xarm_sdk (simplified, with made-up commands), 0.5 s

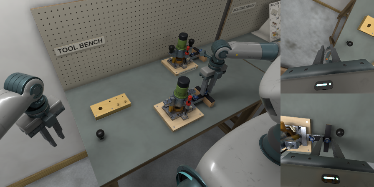R 476 -345 66, 0 0 -100, -5 -100 0, 39. L 487 405 171, 0 0 -100, 49 -87 0, 26. Base. Camera 38 309 761, 61 -34 -71, -49 -87 0
right.set_servo_cartesian([475.8, -344.7, 66.4, 179.8, 0.1, -3.1])
right.set_gripper_position(259)
left.set_servo_cartesian([487.3, 405.0, 170.7, -179.9, 0.2, 29.4])
left.set_gripper_position(170)
base.move(0.0, 0.0, 0.0)

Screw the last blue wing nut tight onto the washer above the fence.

right.set_servo_cartesian([475.7, -344.8, 66.3, 179.8, 0.2, 48.8])
left.set_servo_cartesian([487.0, 405.1, 170.6, -180.0, 0.2, 29.4])
base.move(0.1, -0.1, 0.0)
